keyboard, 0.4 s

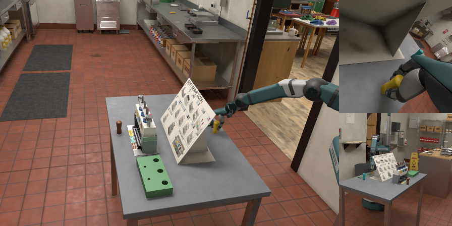R 319 822 1356, 0 100 1, -72 -1 69, 19, tips 15 28 125, 21 63 126, 4 62 125. Base. Camera 1714, 4 49 87, 100 -7 0

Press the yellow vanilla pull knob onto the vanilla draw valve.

> x16 thumb 0 5 -2 index 0 -4 -1 middle 0 0 -1
